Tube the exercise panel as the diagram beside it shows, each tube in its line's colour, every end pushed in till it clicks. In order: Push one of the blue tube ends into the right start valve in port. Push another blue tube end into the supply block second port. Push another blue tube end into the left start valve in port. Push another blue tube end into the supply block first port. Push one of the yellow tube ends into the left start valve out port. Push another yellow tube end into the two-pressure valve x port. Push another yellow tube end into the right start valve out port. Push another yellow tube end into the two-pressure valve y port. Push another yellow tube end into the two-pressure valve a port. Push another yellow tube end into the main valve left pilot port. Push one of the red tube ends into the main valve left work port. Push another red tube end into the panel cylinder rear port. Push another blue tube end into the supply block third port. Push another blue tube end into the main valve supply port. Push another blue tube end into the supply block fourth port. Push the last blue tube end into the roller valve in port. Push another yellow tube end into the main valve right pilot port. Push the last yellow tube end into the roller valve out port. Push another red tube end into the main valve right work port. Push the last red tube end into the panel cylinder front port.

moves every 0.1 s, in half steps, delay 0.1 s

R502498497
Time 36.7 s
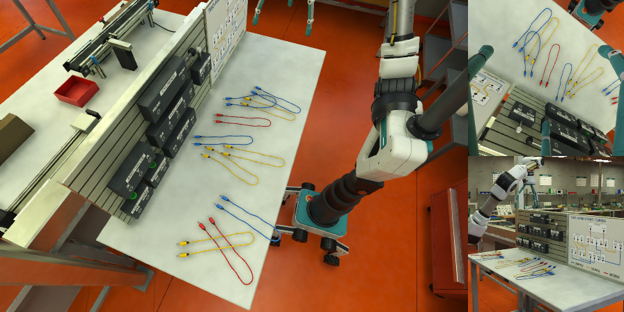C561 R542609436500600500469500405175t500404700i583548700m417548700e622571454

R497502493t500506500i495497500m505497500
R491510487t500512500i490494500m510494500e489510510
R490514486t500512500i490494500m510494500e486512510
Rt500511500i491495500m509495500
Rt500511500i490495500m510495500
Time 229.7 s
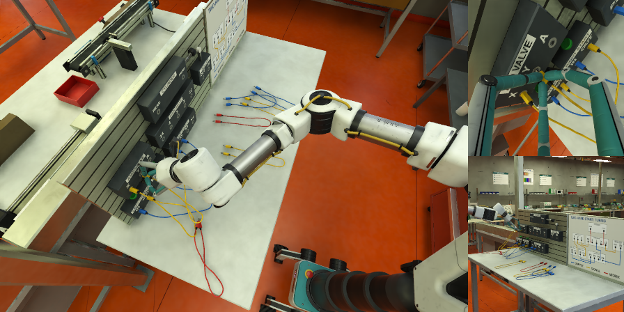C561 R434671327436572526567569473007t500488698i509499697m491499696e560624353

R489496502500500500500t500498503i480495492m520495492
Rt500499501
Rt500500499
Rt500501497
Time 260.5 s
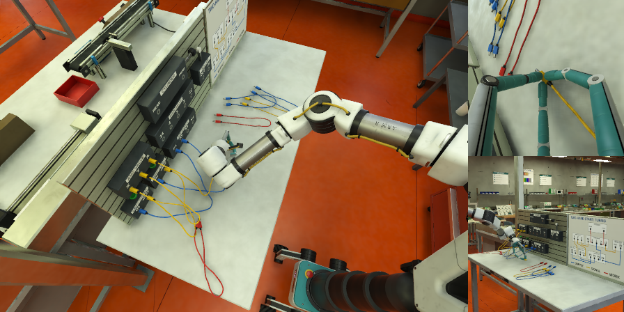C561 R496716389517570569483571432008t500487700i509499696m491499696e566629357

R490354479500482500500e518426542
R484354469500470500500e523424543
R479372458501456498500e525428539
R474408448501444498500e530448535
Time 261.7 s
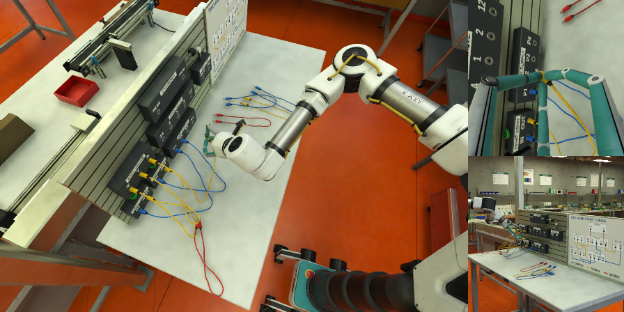C561 R478679366458570558542571444008t500487700i509499696m491499696e580606374

R461472449499434502500e545480526
R441466458499434502500e533474519
R419460470500438500500
R406466492500454500500
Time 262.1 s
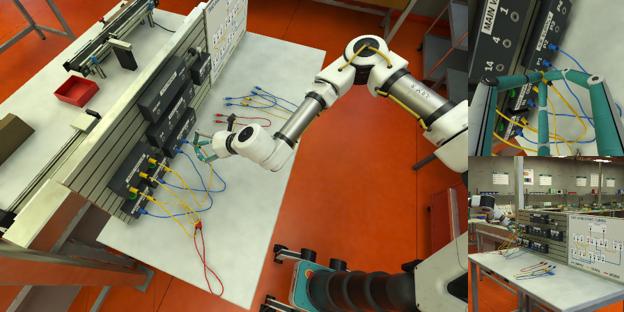C561 R469674357439570537560571464008t500487700i509499696m491499696e587602378

R406476506499474502500
R422486514499488502500
R444492514
R470496510
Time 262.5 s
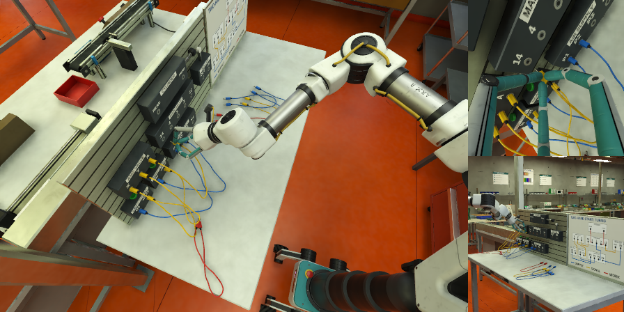C561 R453671358434570527565571474008t500487700i509499696m491499696e583599376

hold
hold
hold
hold
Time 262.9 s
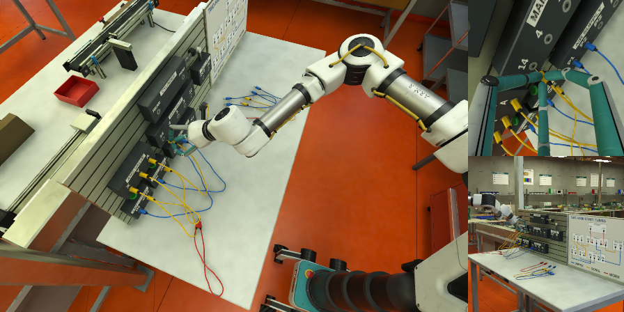C561 R450671359434570526565571474008t500487700i509499696m491499696e581600375

hold
R502496497
hold
R498496499499500497500
R492496502499500494500
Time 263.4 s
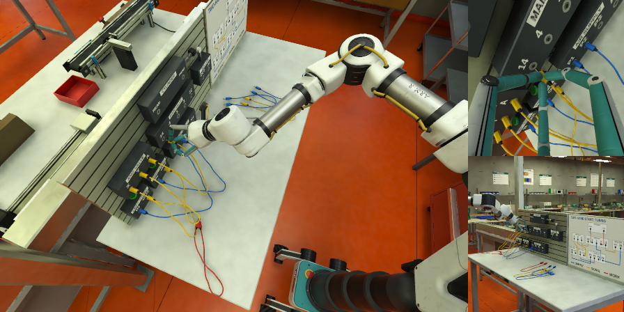C561 R450671359434570526565572474008t500487700i509499696m491499696e581600375

R486496503
R483496504
R485496502
R485492505
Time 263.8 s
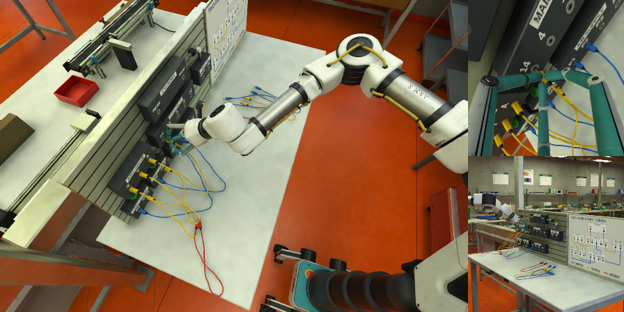C561 R448671360435572526567570474008t500487700i509499696m491499696e579599374

R486494503
R486492503
hold
hold
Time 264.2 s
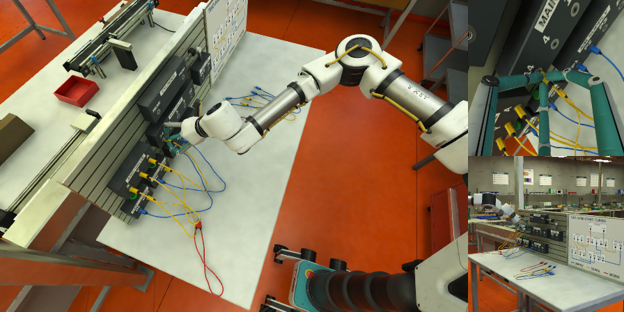C561 R446670361435572526567570474006t500489699i509500696m491501696e577598373

Rt500497501
Rt500495501
Rt500494502
Rt500499500
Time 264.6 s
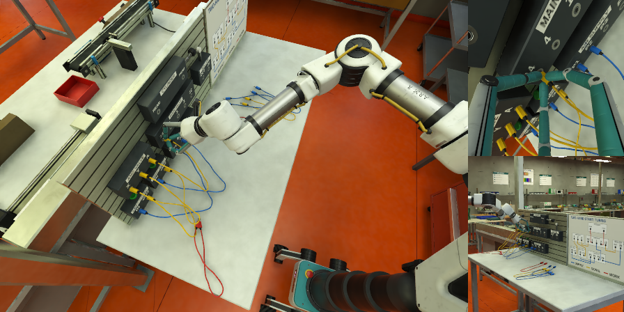C561 R446670361435572526567569474009t500485700i509500696m491501696e577598372

R498498499501500503500i490497496m510497496
R501498498503500507500t500502499i500500501m500500501
R504504498509500520500i501500500m499500500
R508510495516500538500t500499500i501501500m499501500
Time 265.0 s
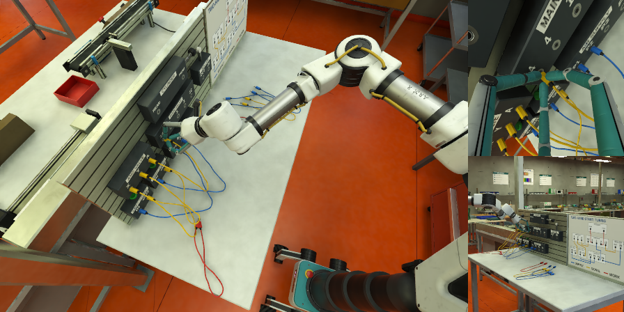C561 R446670361434570526566571474010t500485700i509501697m490501697e577599373

R513518494521500556500t500497500i502501499m498501499
R513520494524500567500
R512522493524500570500i501501500
R510522492525500565500m500502500e525610490
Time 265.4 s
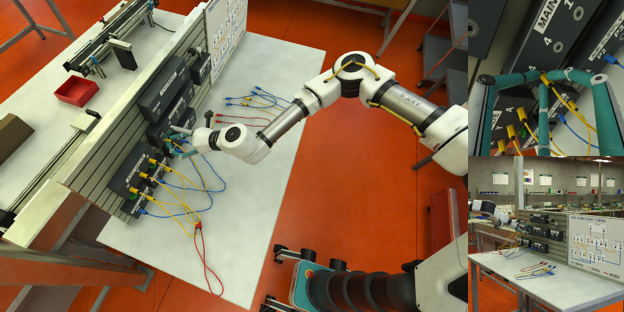C561 R446671362417544534541590484015t500482700i511502696m488501696e583612375

R508518491520498555500
R505512492512498536500m501502501
Rm501502501
Rm502501500
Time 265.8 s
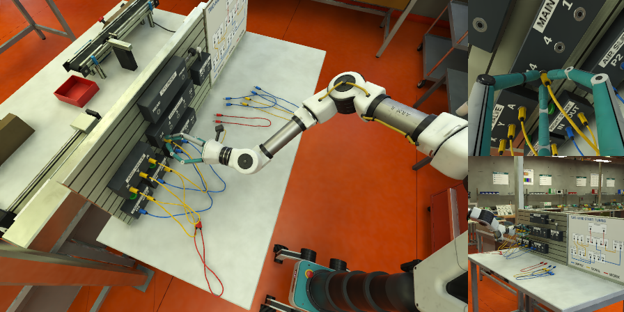C561 R446672361408516537514599494016t500482700i512502697m487503697e586627373

Ri499500500
R502496497m501499499
Ri498500500
Rt500502500i502506503m497506503
R502496497502500501500t500506500i503506503m496506503
Ri503505502
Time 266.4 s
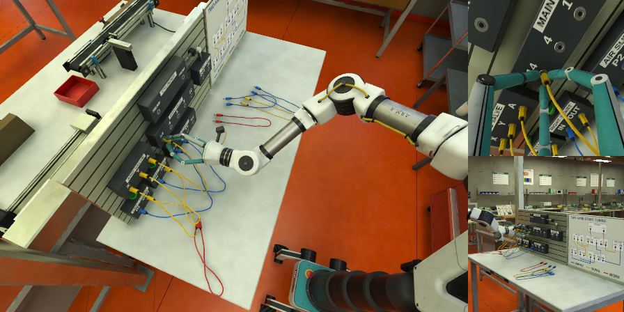C561 R446672361408514537513599494016t500483700i512504698m487504697e586628373

R501496498503500499500t500506500
Rt500505498i491495497m508496498
Rt500512494i480489492m519489493
R498496499t500520491i471484487m528484487
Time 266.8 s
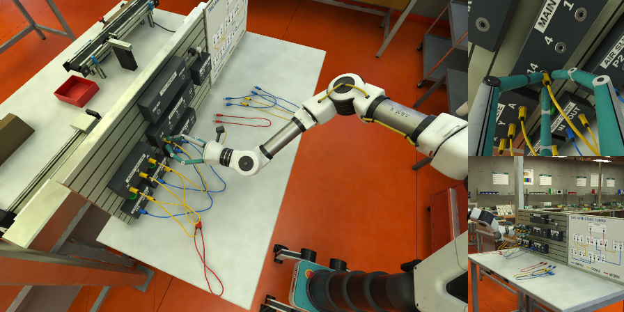C561 R446672361408514537513599495015t500490700i513507699m486508699e586628373

R493496500t500522490i471483485m528484486
R489494502t500517493i477487489m522488490
R482494505t500514495i480488491m519489492
R476494508t500516494i477486489m522486490
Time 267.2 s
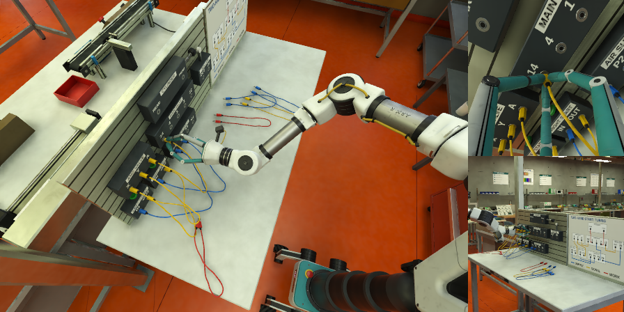C561 R446672361408514537513599496006t500493697i509505698m491506698e586628373

R470494510t500518493i474484487m525484488
R470496510t500520491i472483485m527483486
R473496509i472483486m528484486
hold
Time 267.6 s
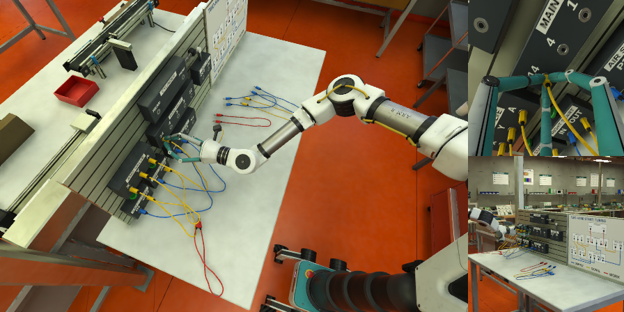C561 R444672362408514537513599496006t500493697i508505697m491506697e584628372

R488498504
R498498499
R505498496
R508498495
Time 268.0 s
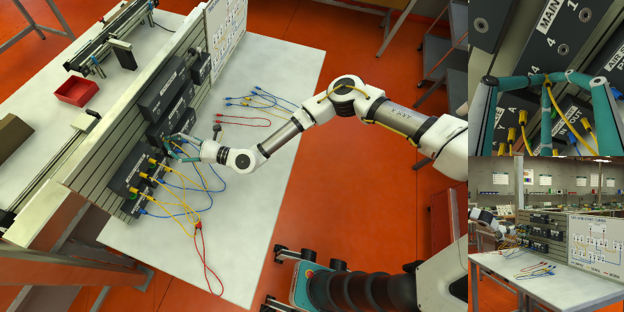C561 R444672362408514537513599496006t500493696i508505697m491506697e585629372

R508498495
R508498495
hold
hold
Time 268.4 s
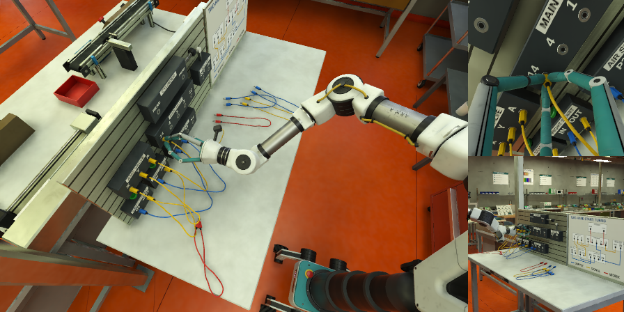C561 R444672362408514537513599496006t500492696i508505698m491505697e585629372

hold
R502496497
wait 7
Rt500518493i476486488m524487489
Rt500507498i489494496m510494496
Rt500499500i501500500m499500500
Rt500499500i501500500
Rt500499500i501501500m499501500
Rt500498500i501501500m499501500
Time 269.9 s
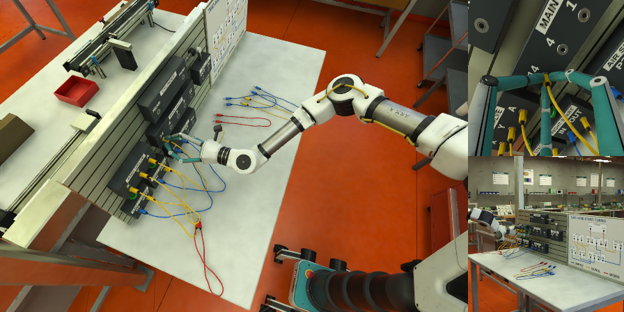C561 R444672362408514537513599496011t500490697i510506698m488507698e585629373

Rt500496500i504502500m497502500
Rt500489501i509505500m492505500
Rt500489502i509505501m493504501
Rt500492502m495503501
Rm498501501
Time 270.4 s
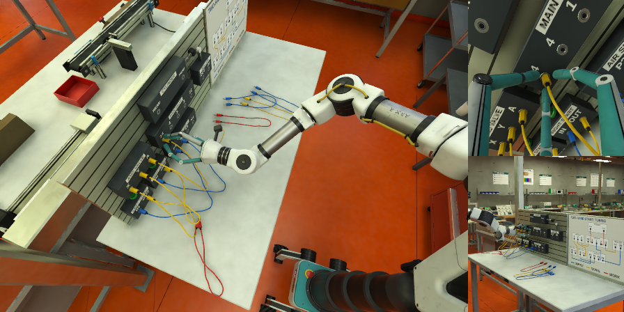C561 R444672362408514537513599496029t500480698i518511699m482511698e586629373

R512492493t500498500
R524486489t500499500m499500500
R544476479
R561468470499498497500
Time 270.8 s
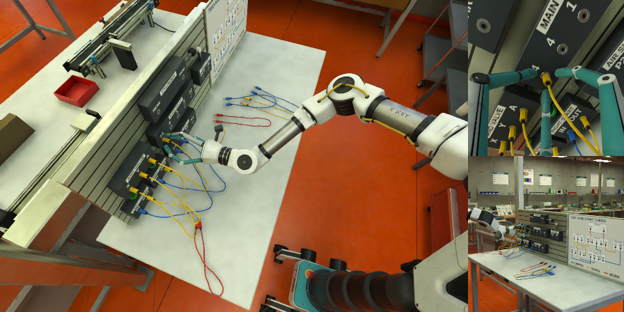C561 R446671361408514537513599496035t500476699i520512699m480512699e586628373

R579474443498498489500
R590488418496496476500e533472526
R588508392493494462500e510470514
R576520377491492451500e486466503
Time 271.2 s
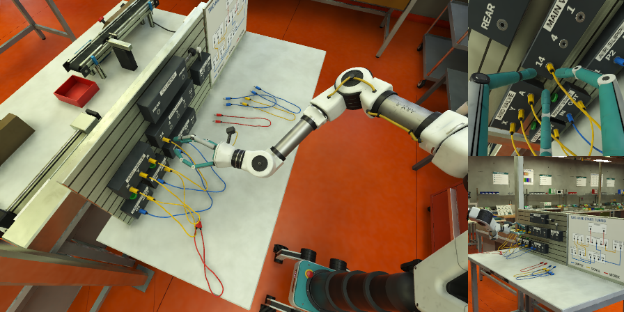C561 R457668353409520536519598494035t500476699i520512699m479512699e593626377

R560528372490492444500
R548532369488492440500
R540532369489490439500
R538532370489490439500
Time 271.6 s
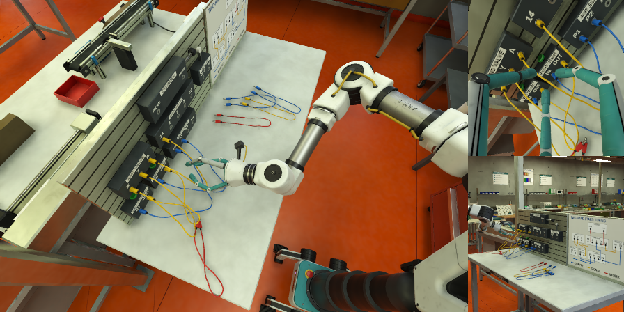C561 R469674332417547529547588490035t500476699i520512699m479512699e587620376

R536532369489490439500
R536534369488490438500
R535534371489490436500
R534534372489492436500
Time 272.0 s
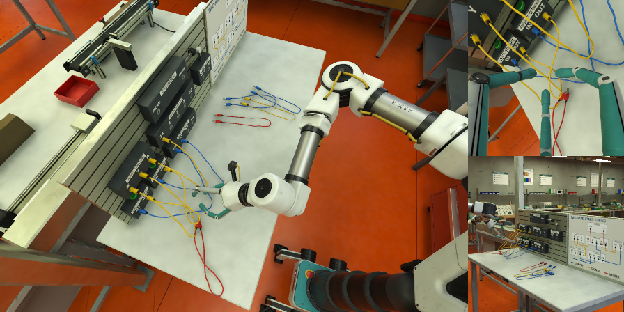C561 R476682310437575521574566488035t500476699i520512699m479512699e573615368

R535536371489492439500
R533538369488492438500
R532538371488490438500e422494398
R532538371488490438500e426502389
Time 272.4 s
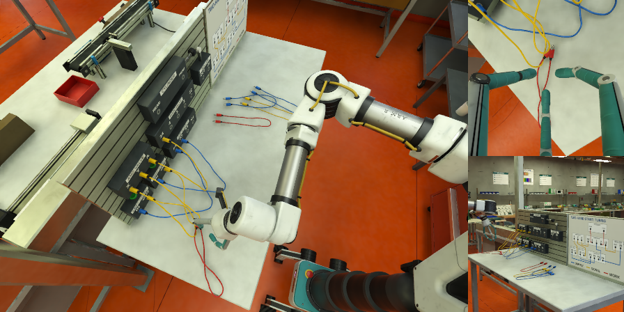C561 R483690288467594512593534489035t500476699i520512699m479512699e558611354

R534544372488490440500
R535554371488490440500
R532562386488492448500
R528566404492494457500
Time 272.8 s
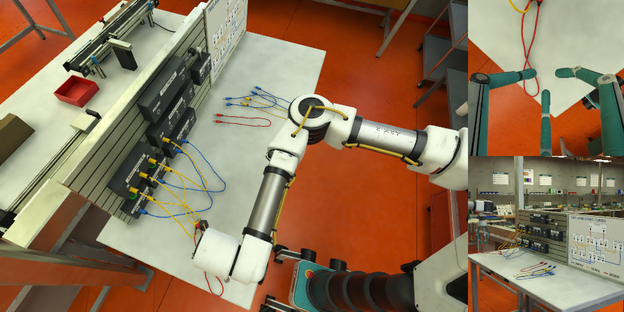C561 R490698266502600504600499493035t500476699i520512699m479512699e545613334

R521558433493496470500
R517546454497496479500
R510528473498498489500
hold
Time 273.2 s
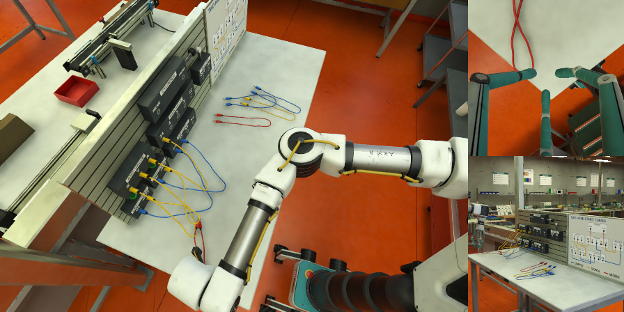C561 R495709252523597500597477497035t500476699i520512699m479512699e541621318

R503502495
hold
hold
hold
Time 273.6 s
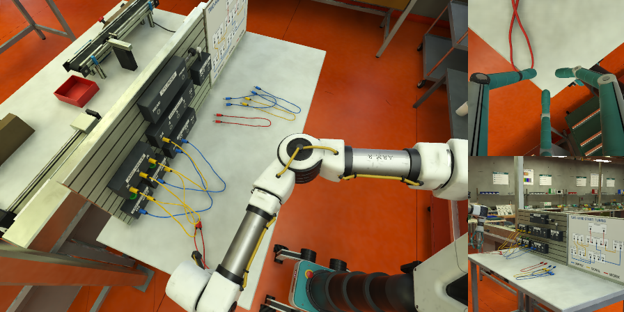C561 R496710251526597499597474498035t500476699i520512699m479512699e540622316

R495510497500510500500
R489522495500520500500
R483538494500532500500
R478544493500536500500
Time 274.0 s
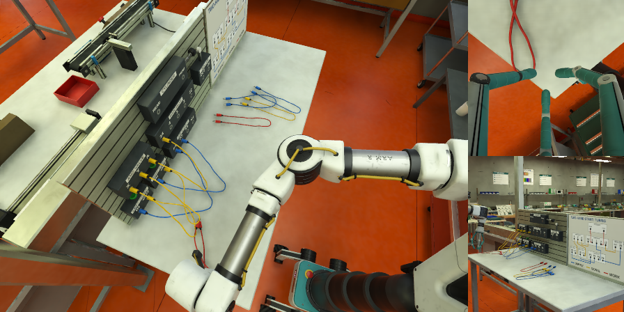C561 R494713250526597498596474491035t500476699i520512699m479512699e541623315

R483544494500530500500
R489536495500520500500e502516485
R495526497
R502518497
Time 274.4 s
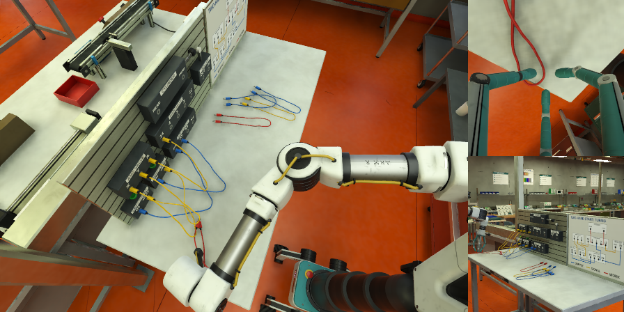C561 R491720249525597493593474476035t500476699i520512699m479512699e541628313

R513510494
R527504491
R546500487
R566500482
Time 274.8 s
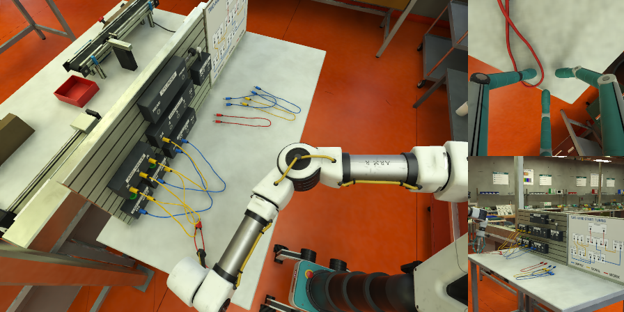C561 R494722249525597493593474475035t500476699i520512699m479512699e542629313

R589500476t500499500
R608500476e517508551
R616500496500498500500t500499501e521506563
R613500527500494500500e529502578
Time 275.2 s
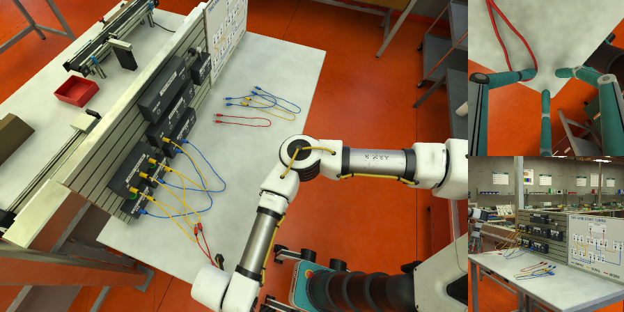C561 R508722245524597493594475475035t500476699i520512699m479512699e544630320

R594500565499490497500e536498589
R570500594499486497500
R552500611499484497500
R544500621499484497500
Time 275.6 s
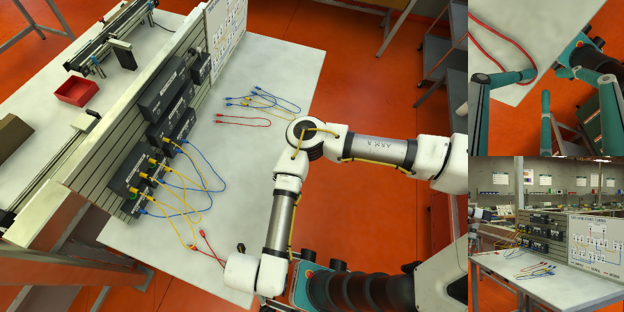C561 R523722256524597495595475481035t500476700i520512699m479512699e550630335

R541500621501484498500
R541500621501484498500
R541500621501484498500
R540500623501484498500e566476582
